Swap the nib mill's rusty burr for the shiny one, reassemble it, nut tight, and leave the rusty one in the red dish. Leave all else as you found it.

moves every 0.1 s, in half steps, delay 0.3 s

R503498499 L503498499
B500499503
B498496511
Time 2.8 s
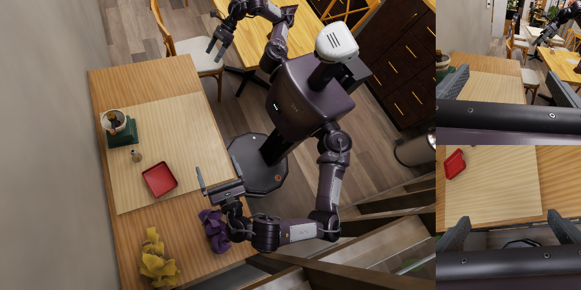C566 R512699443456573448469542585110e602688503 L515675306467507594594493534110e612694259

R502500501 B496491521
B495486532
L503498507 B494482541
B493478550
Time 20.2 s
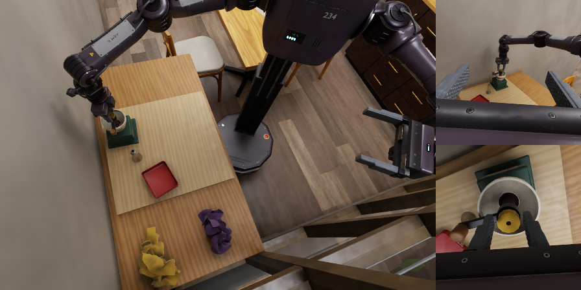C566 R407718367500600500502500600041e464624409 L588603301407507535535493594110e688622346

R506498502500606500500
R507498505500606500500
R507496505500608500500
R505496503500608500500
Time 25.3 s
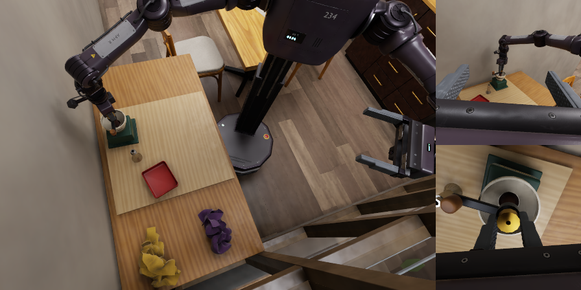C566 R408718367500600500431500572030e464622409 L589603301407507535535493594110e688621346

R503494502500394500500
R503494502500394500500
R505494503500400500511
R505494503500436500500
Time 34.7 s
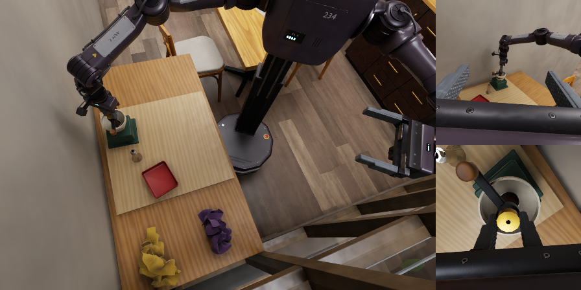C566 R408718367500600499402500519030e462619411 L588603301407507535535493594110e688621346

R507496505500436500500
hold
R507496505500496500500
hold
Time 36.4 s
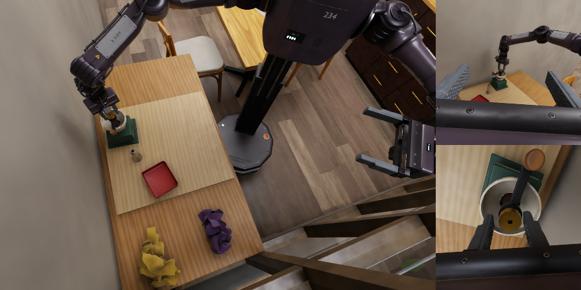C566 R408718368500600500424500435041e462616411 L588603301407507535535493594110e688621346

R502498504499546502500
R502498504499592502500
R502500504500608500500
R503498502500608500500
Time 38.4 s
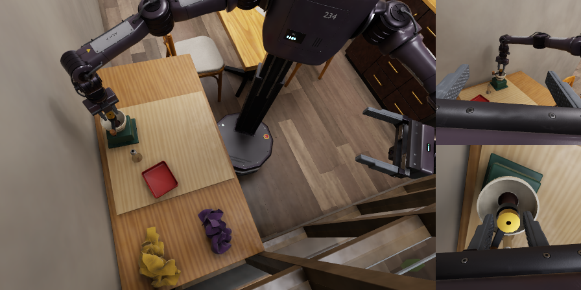C566 R407718367500600500581500558041e465627409 L588603301407507535535493594110e688621346

R506498502498608499500
R506498502500608500500
R508498503500606500500
R507496505500608500500
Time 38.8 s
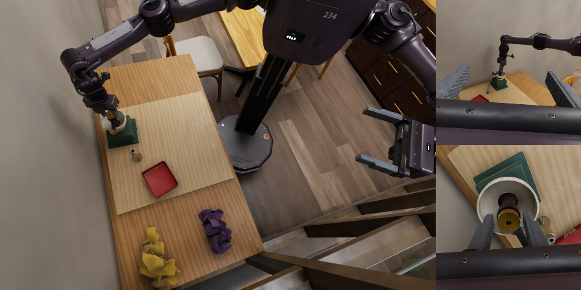C566 R407718367500600500598500481041e465628410 L588603301407507535535493594110e688621346

R505496503500608500500
R508498503500608500500
R507496505500608500500
R505496503498600499500
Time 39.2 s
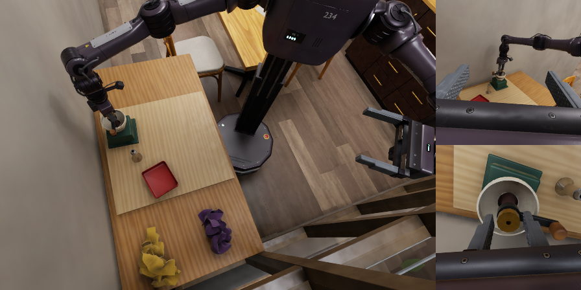C566 R407718367500600500552500415041e465629409 L588603301407507535535493594110e688621346

R505498503497562501500
hold
R505496503500502500500
R506496502500500500460
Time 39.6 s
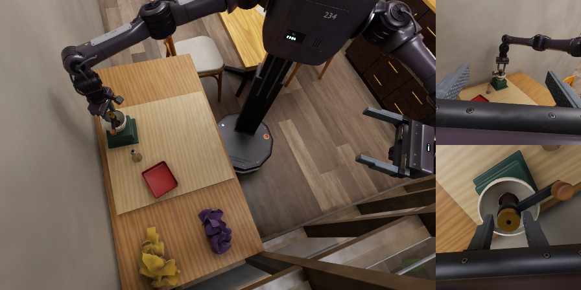C566 R407718367500600500475500403041e465630409 L588603301407507535535493594110e688621346

hold
hold
R505496503
hold
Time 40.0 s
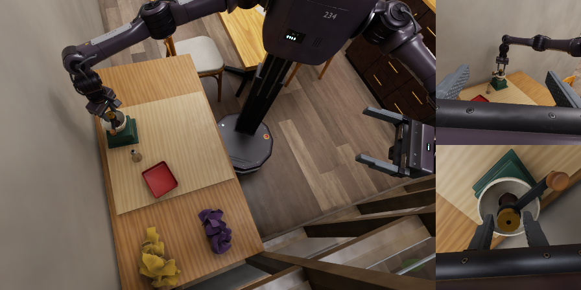C566 R407718367500600500466500406041e465631409 L588603301407507535535493594110e688621346

hold
hold
hold
R505496503500454500500
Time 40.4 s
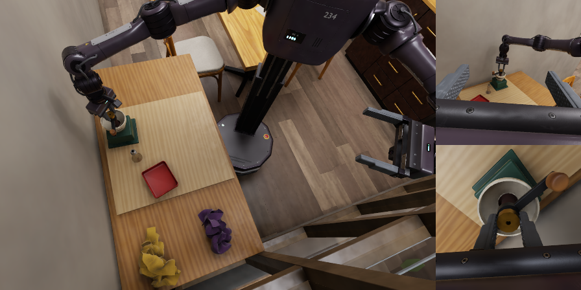C566 R407718367500600500466500406030e465631410 L588603301407507535535493594110e688621346

R505496503500408500500
R505496503500394500500
R505496503500392500500
R505496503499392502500
R505496503499392502500
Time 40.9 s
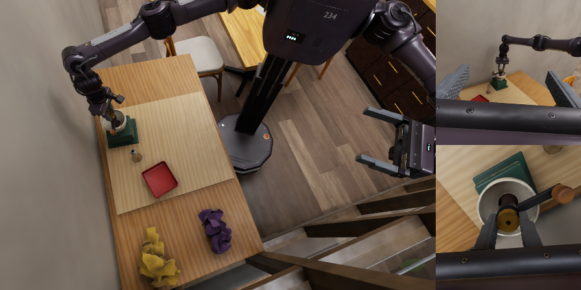C566 R407718367500600500500500400030e465630409 L589603301407507535535493594110e688621346

R505496503500392500500
R505496503500392500500
R505496503499392502500e497488498
R505496503499392502500
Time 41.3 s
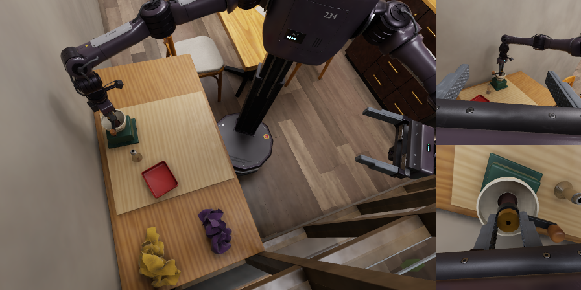C566 R407718367500600500573500432030e465629409 L588603301407507535535493594110e688621346

R505496503499392502500
R505496503501394503500
R505496503501392503500
R505496503499392502500
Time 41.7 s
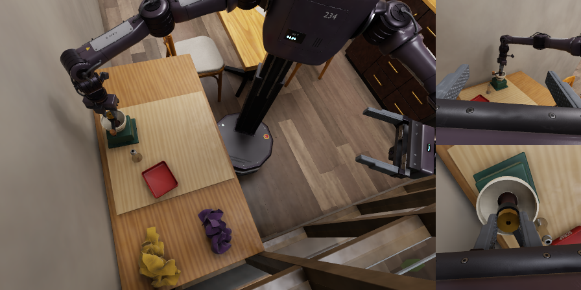C566 R408718367500600500600500508030e465627409 L588603301407507535535493594110e688621346

R505496503499392502500
R505496503499392502500
R505496503499392502500
R505496503499392502500
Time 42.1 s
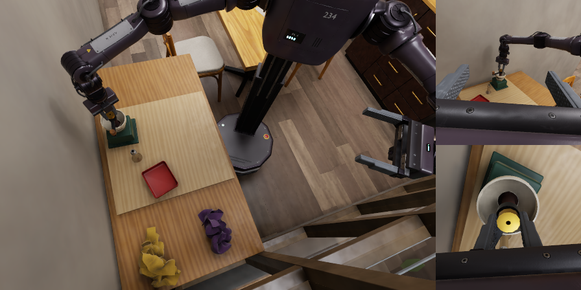C566 R408718367500600500563500578030e464626410 L588603301407507535535493594110e688621346

R505496503499392502500
R505496503499392502500
R505496503499392502500
R505494503499392502500
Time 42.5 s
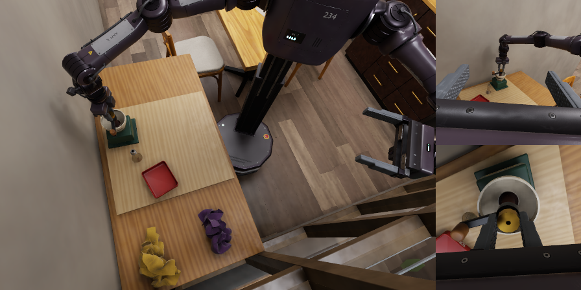C566 R408718367500600500485500599030e464624410 L588603301407507535535493594110e688621346

R505494503500392500500
R505494503500392500500
R505494503500392500500
R505494503500392500500
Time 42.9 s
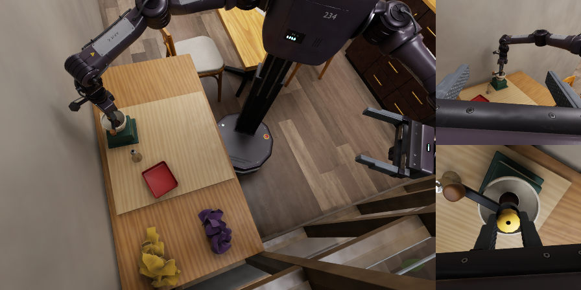C566 R408718367500600500417500556030e463621411 L588603301407507535535493594110e688621346

R505494503500392500500
R505494503500400500511
R505494503500438500500
hold
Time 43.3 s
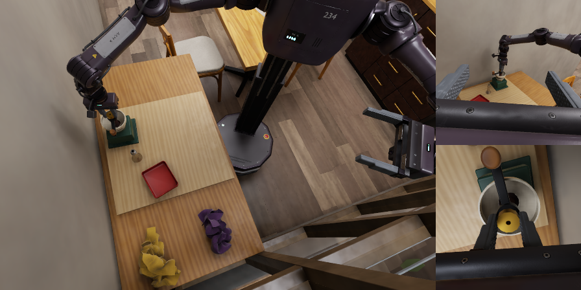C566 R408718367500600500403500478030e463619411 L588603301407507535535493594110e688621346

R505496503500498500500
hold
R504498501
hold
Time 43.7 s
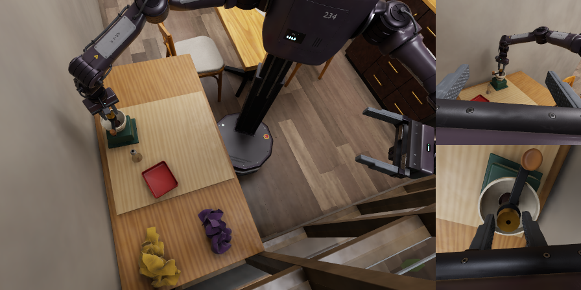C566 R407718367500600500424500435041e463617411 L588603301407507535535493594110e688621346

hold
hold
R505496503499544502500
R505496503499590502500
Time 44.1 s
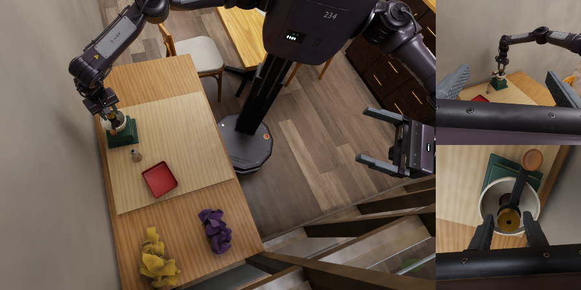C566 R408718367500600500424500435041e463618410 L588603301407507535535493594110e688621346

R504498505500608500500
R503498502500608500500e505510486
R504498501500608500500
R504496501500608500500
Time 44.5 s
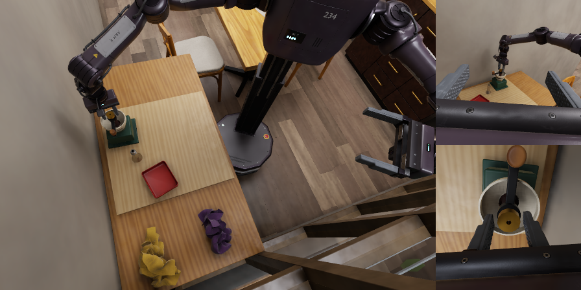C566 R408717367500600500407499464041e462618411 L588603301407507535535493594110e688621346

R505498503500608500500
R505498503500608500500
R505496503499608502500
R505496503499606502500
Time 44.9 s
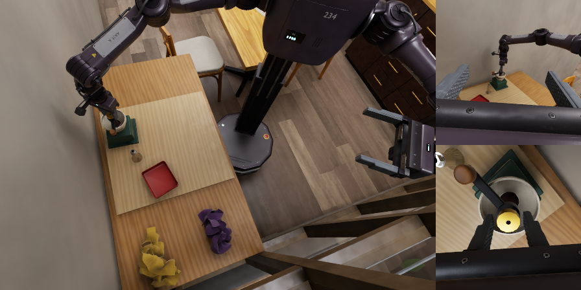C566 R407718367500600500410500544041e463620410 L588603301407507535535493594110e688621346

R504498505498608499500
R505498503498608499500
R504498501500606500500
R505496503500606500500
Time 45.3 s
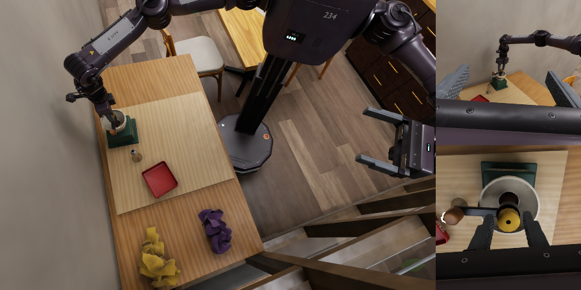C566 R407717367499600500471500596041e463623411 L588603301407507535535493594110e688621346

R506496502500608500500
R505496503500608500500
R507498505500608500500
R505498503500608500500
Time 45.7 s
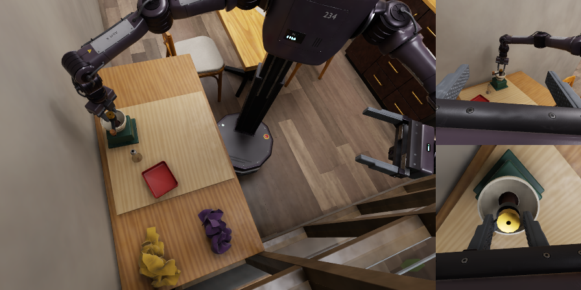C566 R407718367500600500550500586041e464625410 L588603301407507535535493594110e688621346

R506498502500606500500
R508496503500606500500
R507496505500608500500
R504498505498608499500
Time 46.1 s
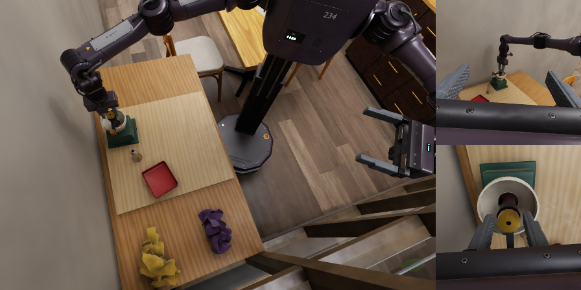C566 R407718367500600500598500521041e464627409 L588603301407507535535493594110e688621346

R505498503497608501500
R508496503500608500500
R507496505500608500500
R506498502500608500500
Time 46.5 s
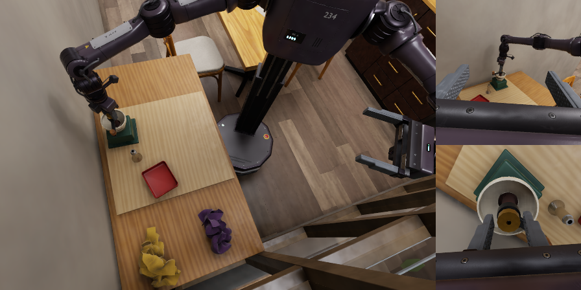C566 R407718367500600500582500443041e465629409 L588603301407507535535493594110e688621346

R505496503500608500500
R506496502500600500500
R505496503500562500500
hold
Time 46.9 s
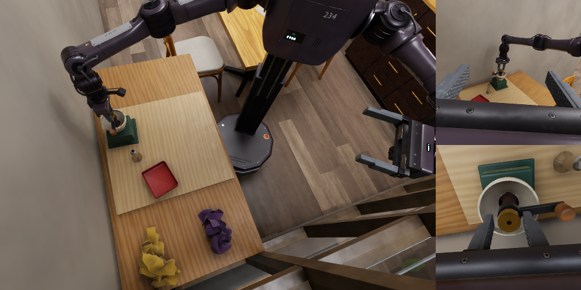C566 R407718367500600500514500401041e465630410 L588603301407507535535493594110e688621346

R505496503499502502500
R505498503499500502460
hold
hold
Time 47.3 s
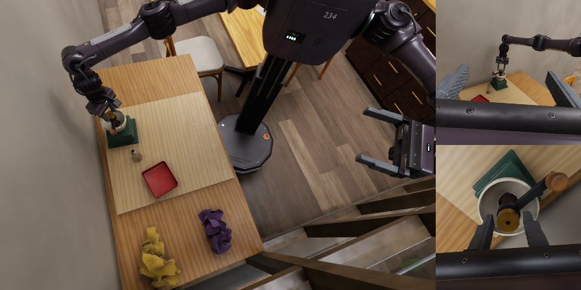C566 R407718367500600500467500406041e465630409 L588603301407507535535493594110e688621346

hold
hold
hold
hold
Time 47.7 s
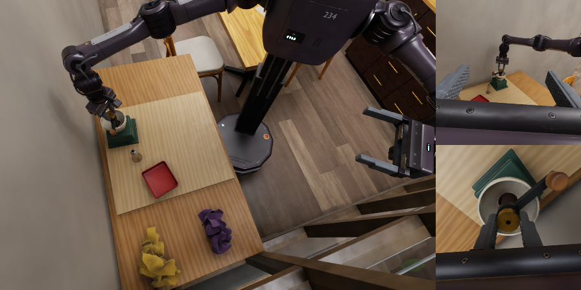C566 R407718367500600500466500406031e465631410 L588603301407507535535493594110e688621346

hold
R507496505500454500500
R507496505500408500500
R507496505500394500500
R507496505500392500500
R507496505500392500500
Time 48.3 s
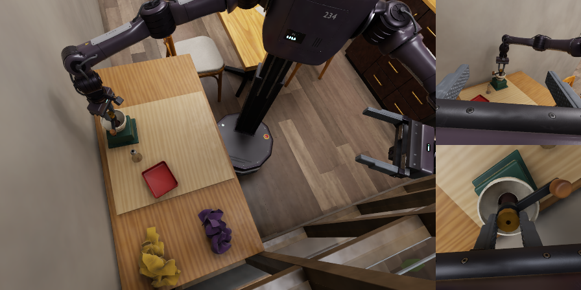C566 R407718367500600500490500400030e465631410 L588603301407507535535493594110e688621346

R507496505500392500500
R507496505502392501500
R507496505501392503500e495488497
R507496505499392502500e495488497
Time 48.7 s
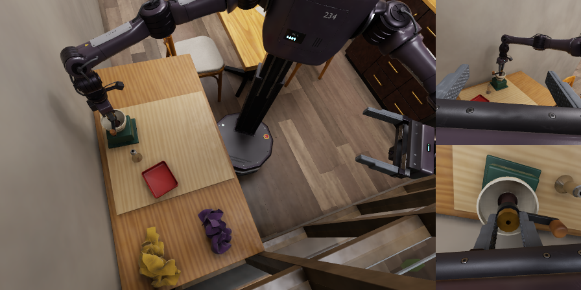C566 R407718367500600500566500425030e465629409 L588603301407507535535493594110e688621346

R507496505502392501500e502492494
R505496503502392501500
R505496503499392502500
R504496505499392502500
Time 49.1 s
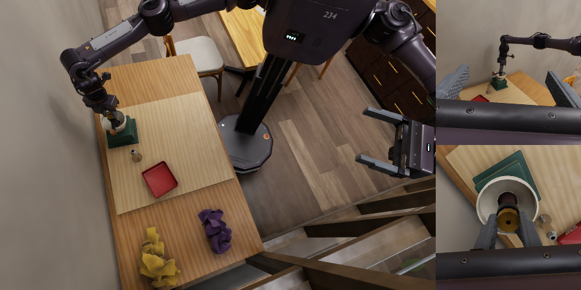C566 R408718367500600500600500497030e464627410 L588603301407507535535493594110e688621346

R504496505501392503500
R504496505501392503500
R505496503501392503500
R505496503501392503500
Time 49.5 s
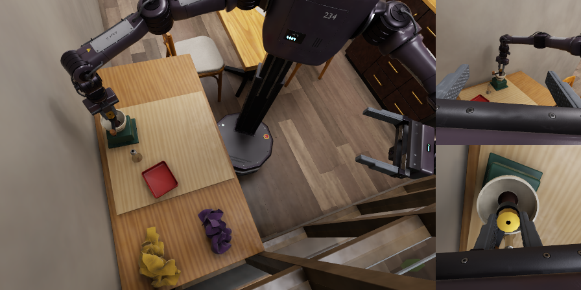C566 R408718367500600500570500572030e464626410 L588603301407507535535493594110e688621346

R505496503499392502500
R505496503500392500500
R505496503500392500500
R503496502499392502500
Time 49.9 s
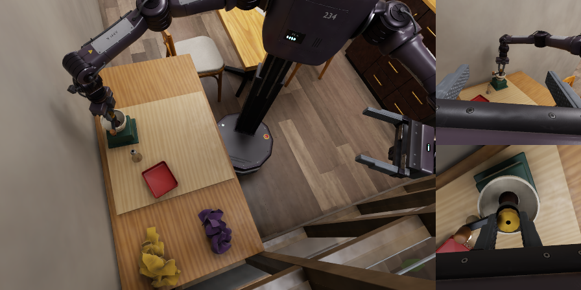C566 R408718367500600500495500600030e463624411 L588603301407507535535493594110e688621346

R503496502499400502500
R503496502500438500500
hold
hold
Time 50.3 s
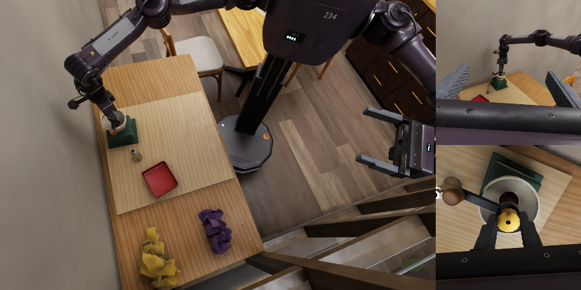C566 R408718367500600499424500564030e463622411 L588603301407507535535493594110e688621346

hold
R505494503499500502500
R505492503
R505490503
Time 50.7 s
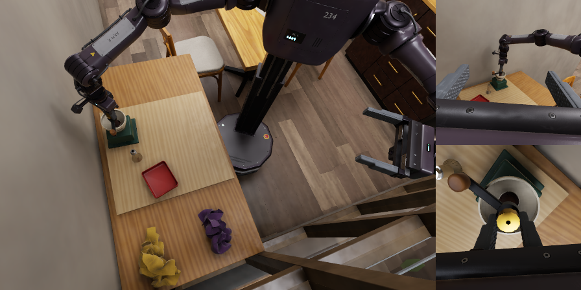C566 R407717367500600500413500550030e463621410 L588603301407507535535493594110e688621346

R505490503
hold
hold
R504496501
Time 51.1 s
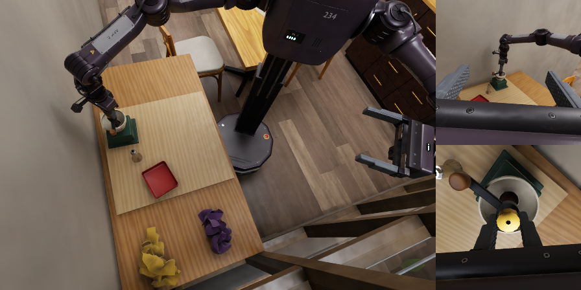C566 R408716367500600499413500550030e462620412 L588603301407507535535493594110e688621346

hold
R507492505
R519474511500502500500
R535460517500506500500
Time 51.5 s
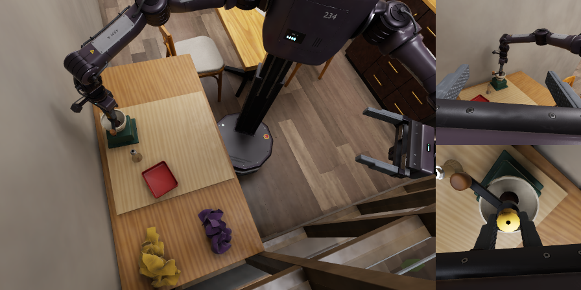C566 R408716367500600499413500550030e462620412 L588603301407507535535493594110e688621346

R560470529500512500500
R582488540500518500500
R593502545500522500500
R595514542501524498500
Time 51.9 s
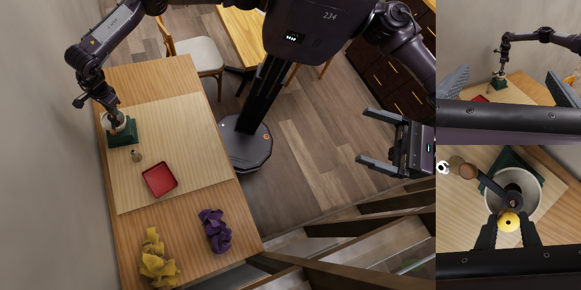C566 R412711369499600499415500553030e460617420 L588603301407507535535493594110e688621346

R583542535499524497500
R566574528498524499500
R555592526500524500500
R550596522500524500500
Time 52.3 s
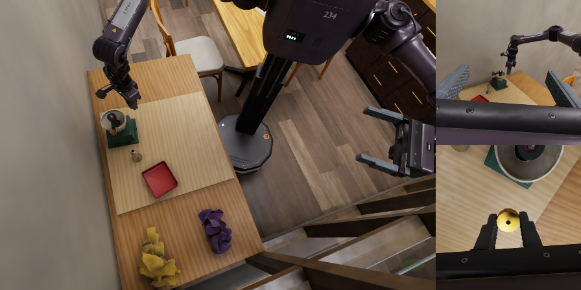C566 R431713379499600500425500566030e460614440 L589602302407507535535493594110e688621346

R547596523500524500500
R550594522498524499500e498524464
R544590521497522501500
R535582517499520502500
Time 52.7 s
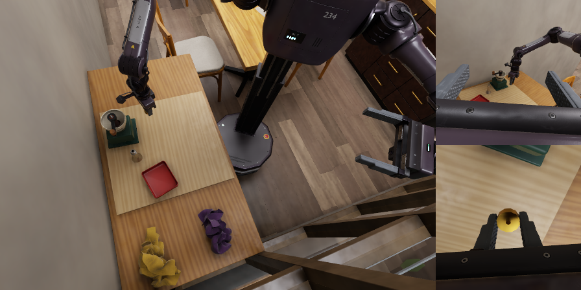C566 R443734384500600500439500579030e460616440 L588603301407507535535493594110e688621345

R524568514500514500500
R511550505500506500500
R503530502
R503512502500500500522
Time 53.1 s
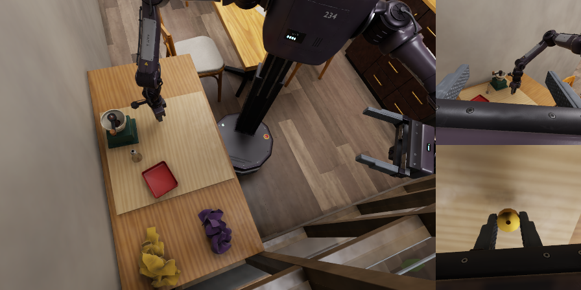C566 R452754388500600500452500588030e460622433 L589603301407507535535493594110e688621345

hold
hold
R502498501
hold
